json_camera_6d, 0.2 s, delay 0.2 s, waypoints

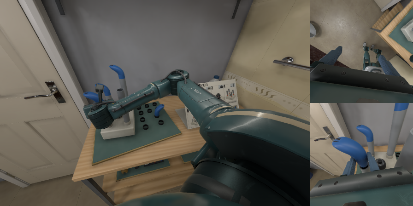R -267 1 507, -47 -21 86, 87 -28 41, 34. L -510 39 36, 0 81 58, 75 -38 53, 110. Base. Head -41 36. Camera 548, 0 -81 -58
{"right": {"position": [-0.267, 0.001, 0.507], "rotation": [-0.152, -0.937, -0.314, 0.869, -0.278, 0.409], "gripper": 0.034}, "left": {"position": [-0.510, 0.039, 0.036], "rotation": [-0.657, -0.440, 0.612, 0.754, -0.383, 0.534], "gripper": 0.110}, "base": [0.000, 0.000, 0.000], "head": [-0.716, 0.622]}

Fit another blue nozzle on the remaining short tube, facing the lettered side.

{"right": {"position": [-0.267, 0.004, 0.511], "rotation": [-0.161, -0.936, -0.313, 0.869, -0.285, 0.404], "gripper": 0.028}, "left": {"position": [-0.510, 0.039, 0.036], "rotation": [-0.656, -0.440, 0.612, 0.754, -0.383, 0.533], "gripper": 0.110}, "base": [0.000, 0.000, 0.000], "head": [-0.711, 0.621]}
